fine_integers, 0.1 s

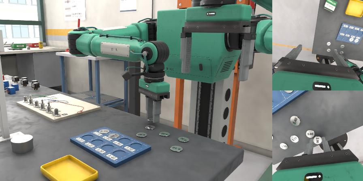R 463 85 26, 0 0 -100, -31 -95 1, 30. L 602 344 223, 0 0 -100, 0 -100 0, 110. Camera 1060 563 298, -71 -66 -23, -68 73 1
46321,8548,2628,30985,-4854,-55,2950,60229,34422,22342,31406,16,-35,11000

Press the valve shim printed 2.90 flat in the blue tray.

50121,9464,4049,30807,-6189,11,1956,60225,34427,22338,31415,17,-20,11000
